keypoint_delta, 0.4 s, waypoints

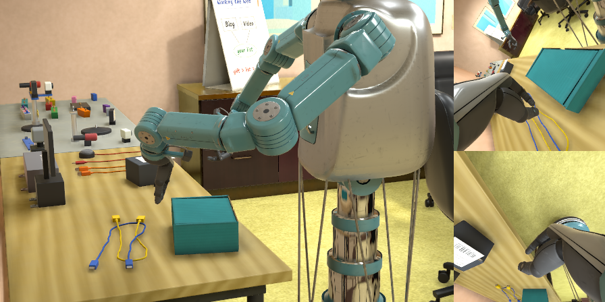R -70 547 2344, -69 15 -70, 27 96 -5, 12, tips 15 28 125, 15 66 126, 7 44 74. L -172 495 1660, -17 99 4, -13 2 -99, 0, tips 15 -36 124, 16 -58 126, 6 -44 74. Base. Camera 1416, 0 23 97, 100 2 0

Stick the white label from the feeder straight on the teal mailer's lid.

R500502503500495500502504499t500500500i500500500m500500500 L501499504499500498499500498t500500500i500500500m500500500 B486409572
